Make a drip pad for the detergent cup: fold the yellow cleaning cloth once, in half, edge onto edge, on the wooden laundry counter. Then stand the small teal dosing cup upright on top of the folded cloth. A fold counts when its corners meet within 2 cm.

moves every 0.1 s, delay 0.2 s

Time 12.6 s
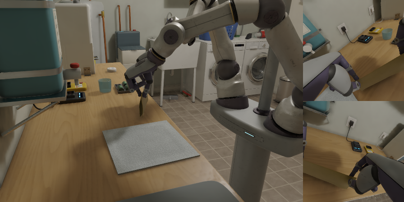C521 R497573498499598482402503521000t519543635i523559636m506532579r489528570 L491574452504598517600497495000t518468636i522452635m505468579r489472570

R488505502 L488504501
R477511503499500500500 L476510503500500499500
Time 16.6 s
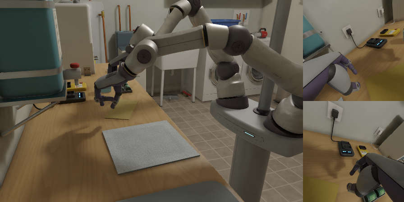C521 R464579514497599486409503542006t516531637i524571638m505537599r489531588 L465582446488598518599512498006t517469637i524429638m506464599r489469588

R495491522503517500500 L529491473
R491492520502517500500 L528491473
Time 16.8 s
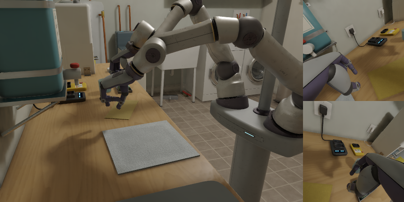C521 R464577519496599488415502552006t516531637i524571638m505537599r489531588 L472580440488598518599512498006t517469637i524429638m505464599r489469588

R488493519502516500500 L528491473
R486494518502516500500 L528491473
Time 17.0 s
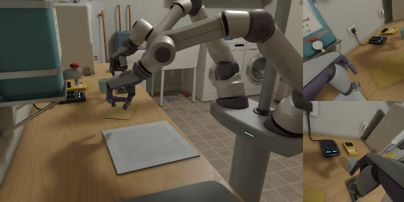C521 R462575523494599490422502563006t516531637i524571638m505537599r489531588 L478578434488598518599513498006t517469637i524429638m505464599r489469588

R484495516501517501500 L528490473
R483496516500516501500 L527491474
